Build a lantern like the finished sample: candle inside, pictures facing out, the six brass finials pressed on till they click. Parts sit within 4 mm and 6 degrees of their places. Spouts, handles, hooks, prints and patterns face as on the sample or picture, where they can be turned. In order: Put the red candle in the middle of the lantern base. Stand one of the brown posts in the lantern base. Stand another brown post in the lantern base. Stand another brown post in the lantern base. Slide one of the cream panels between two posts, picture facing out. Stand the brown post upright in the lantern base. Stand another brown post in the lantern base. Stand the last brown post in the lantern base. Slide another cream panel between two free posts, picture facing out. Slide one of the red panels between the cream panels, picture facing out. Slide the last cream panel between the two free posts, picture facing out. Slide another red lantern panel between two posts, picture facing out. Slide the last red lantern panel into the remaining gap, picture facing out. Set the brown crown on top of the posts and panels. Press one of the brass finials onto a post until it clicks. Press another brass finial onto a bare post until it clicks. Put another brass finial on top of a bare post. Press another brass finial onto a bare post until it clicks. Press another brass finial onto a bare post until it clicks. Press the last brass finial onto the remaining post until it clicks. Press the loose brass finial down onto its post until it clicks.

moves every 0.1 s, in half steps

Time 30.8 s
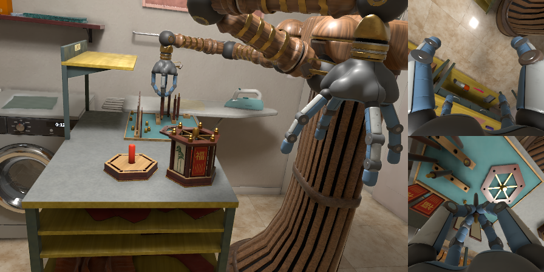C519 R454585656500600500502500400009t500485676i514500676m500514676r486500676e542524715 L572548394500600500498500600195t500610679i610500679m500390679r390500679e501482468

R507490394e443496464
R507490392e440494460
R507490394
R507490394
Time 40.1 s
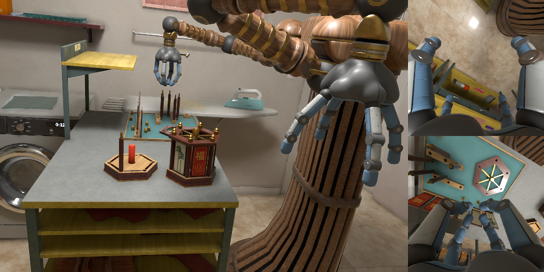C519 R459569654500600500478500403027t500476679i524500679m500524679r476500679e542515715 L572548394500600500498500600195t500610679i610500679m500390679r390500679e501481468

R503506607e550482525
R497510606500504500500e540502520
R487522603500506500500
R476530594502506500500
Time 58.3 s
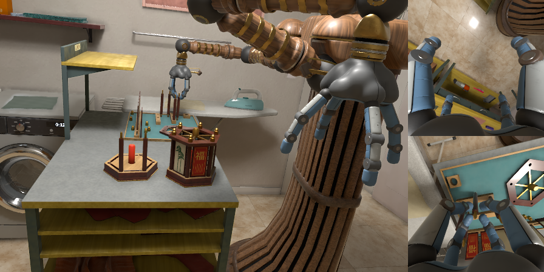C519 R473595696500600500427500432027t500477679i524500679m500524679r476500679e572528728 L572548394500600500498500600195t500610679i610500679m500390679r390500679e501481468

R502516498e500508500
hold
R502496498
hold
Rt500503500i497500500m500498500r502500500
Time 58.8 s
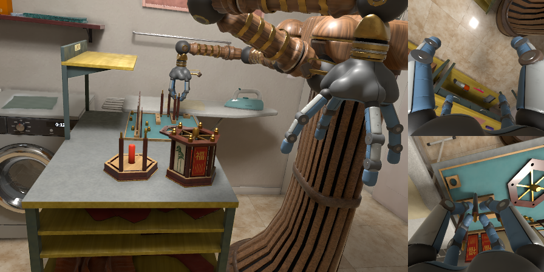C519 R473597696500600500427500432027t500477679i524500679m500524679r476500679e572529728 L572548394500600500498500600195t500610679i610500679m500390679r390500679e501481468

Rt500509500i492500500m500492500r508500500
Rt500506500i489500500m500489500r511500500
Rt500506500i494500500m500495500r505500500
Rt500504500i495500500m500495500r505500500
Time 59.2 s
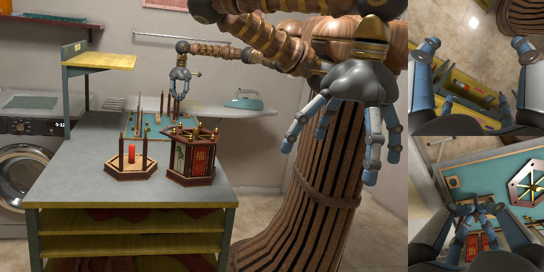C519 R473597696500600500427500432014t500483679i517500680m500517679r483500679e572529728 L572548394500600500498500600195t500610679i610500679m500390679r390500679e501481468

Rt500508496i490500494m500490494r510500494
Rt500515490i479500486m500479486r521500486
Rt500517488i476500483m500476483r524500483
Rt500515490i479500486m499479486r521500486
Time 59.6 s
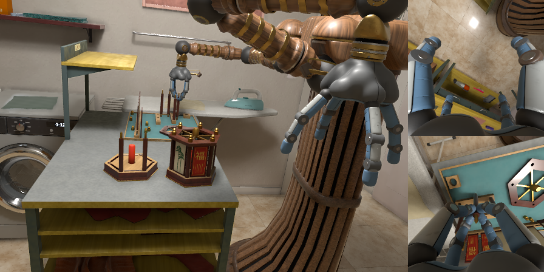C519 R473597696500600500427500432009t500486678i514500678m500515678r485500678e572529728 L572548394500600500498500600195t500610679i610500679m500390679r390500679e501481468

Rt500518489i475500483m499474483r525500483
Rt500519488i473500482m499473482r527499482
Ri473500481m499473481
hold
R502496498
R502484498
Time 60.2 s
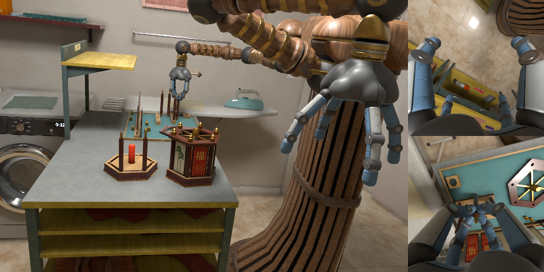C519 R473597696500600500427500432009t500486678i514500678m500515678r485500678e572529728 L572548394500600500498500600195t500610679i610500679m500390679r390500679e501481468

R502468498
R504456498
R509446495
R522436480500502500500e506464503
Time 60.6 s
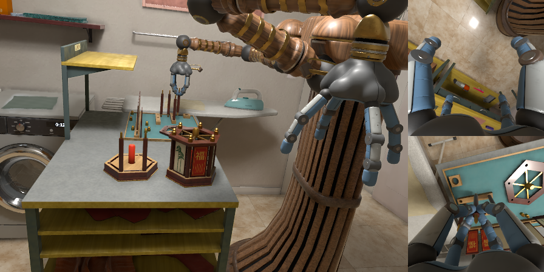C519 R473590696500600500427500432009t500486678i514500678m500515678r485500678e573525728 L572548394500600500498500600195t500610679i610500679m500390679r390500679e501481468

R538428464500504500500e514458503 Le497500506
R544426446500506500500t500520487i472500480m499471480r528499480e510458501
R541428430498506500500t500522485i470500478m499469478r531499478e500460498
R527438414498506498500
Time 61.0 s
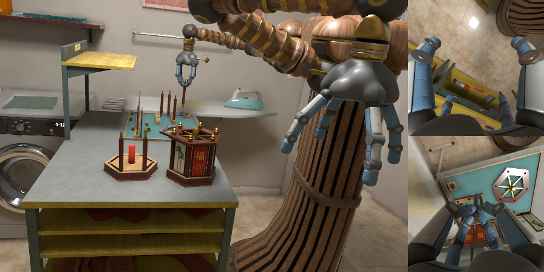C519 R481574686499600500425500434009t500486678i514500678m500515678r485500678e576515728 L573548395500600500498500600195t500610679i610500679m500390679r390500679e501481468

R512454403500506498500
R495472395500506498500e434476481
R483484394498506498500e422482476
R473496395498506500500e413488469
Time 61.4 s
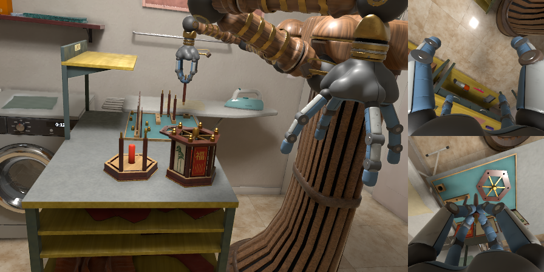C519 R481565662500600501421501439009t500486678i514500678m500515678r486500678e563509724 L572549394500600500498500600195t500610679i610500679m500390679r390500679e501481468

R466506396498506500500e409496465
R464510398498506500500e408494458
R462512400
R462512400498504500500
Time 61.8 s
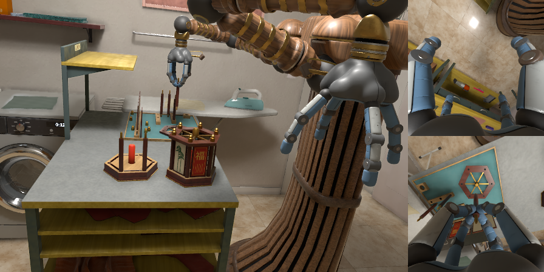C519 R473567639501600500419501442009t500486678i514500678m500515678r486500678e543507715 L572548394500600500498500600195t500610679i610500679m500390679r390500679e501481468

R462514400498506502500e410504441
R462514400500506502500e414498437
R462512402500504502500e417498431
R462510402498504502500e421502428
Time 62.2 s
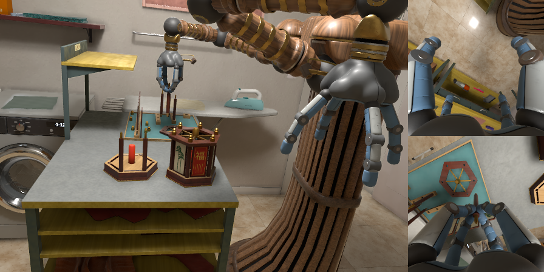C519 R464571616501600501416501445009t500486678i514500678m500515678r486500678e524507701 L572549394500600500498500600195t500610679i610500679m500390679r390500679e501481468

R462512402498504502500
R462512402500504502500
R462512402500506502500e432508417
R462512402498506502500e438508415
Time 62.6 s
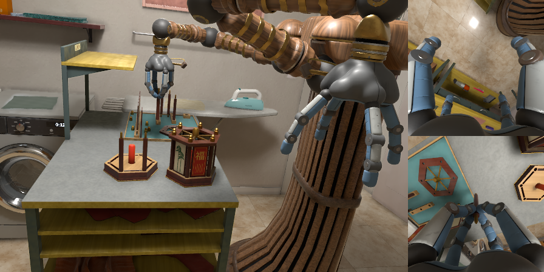C519 R454574594501600501414501449009t500486678i514500678m500515678r486500678e508508683 L572549394500600500498500600195t500610679i610500679m500390679r390500679e501481468

R462512402498504502500e443508412
R462514402500504502500e447512408
R462512404500504502500e453510407
R462512404498506502500e458510403
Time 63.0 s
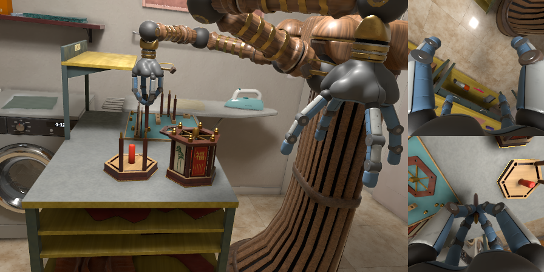C519 R445577571501600500412501452009t500486678i514500678m500515678r486500678e496510662 L572549394500600500498500600195t500610679i610500679m500390679r390500679e501481468

R460512403e462512400
R462512404500504502500e467516394
R461512406500506502500e473516393
R460512403498506504500e479512391
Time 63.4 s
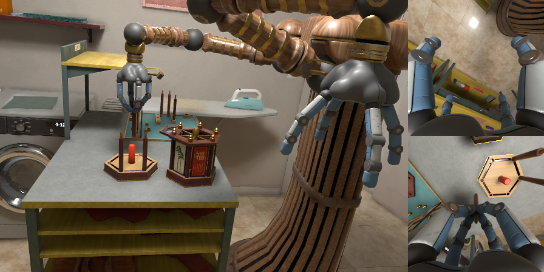C519 R436580549502600501410502456009t500486678i514500678m500515678r486500678e489512639 L572549394500600500498500600195t500610679i610500679m500390679r390500679e501481468

R460512403498504504500e484512384
R461512406500504502500e492514379
R461512408500506502500i470501478m498469478e501512375
R464510416
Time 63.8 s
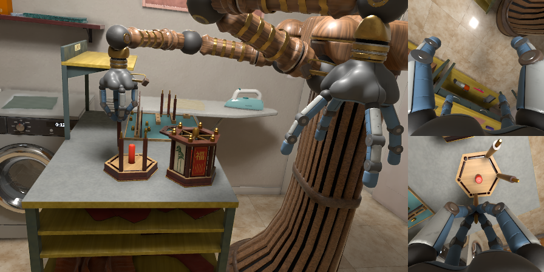C519 R427584526502600500409502459009t500486678i514500678m500515678r486500678e487514612 L572549394500600500498500600195t500610679i610500679m500390679r390500679e501481468

R471512429498504504500
R482518458
R493522485
R498514502
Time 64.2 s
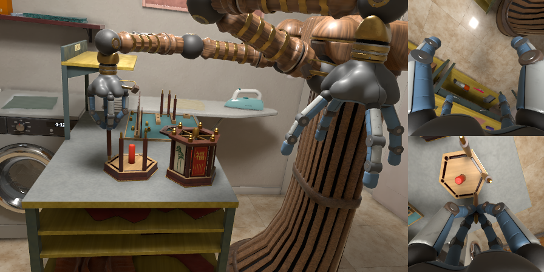C519 R423588515501600500408501461009t500486678i514500678m500515678r486500678e489518597 L572549394500600500498500600195t500610679i610500679m500390679r390500679e501481468

hold
R502496502500500502500
hold
R504498502
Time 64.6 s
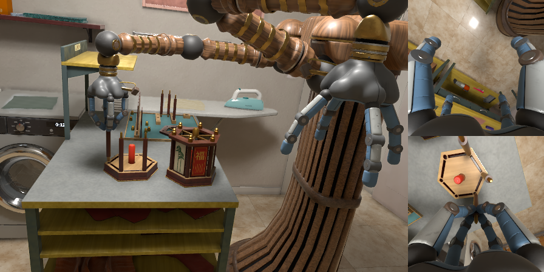C519 R422588515500600500408500461009t500486678i514500678m500515678r486500678e489518597 L572549394500600500498500600195t500610679i610500679m500390679r390500679e501481468

R503504506
R503510508
R503514508
R504516504
